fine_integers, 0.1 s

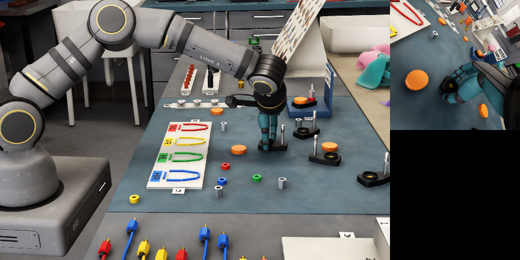R 535 242 15, 0 0 -100, 13 99 0, 40, tips 13 12 105, 20 66 106, 5 63 106. Base. Camera 557 -836 469, -16 92 -37, 99 16 -4
53527,24159,1520,-1989,-31340,-23,3964,1289,1245,10468,1973,6625,10568,512,6313,10557,0,0,0

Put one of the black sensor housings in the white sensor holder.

53503,24101,1555,-1984,-31341,-21,3086,1289,1644,10468,1973,6066,10568,512,5703,10557,0,0,0
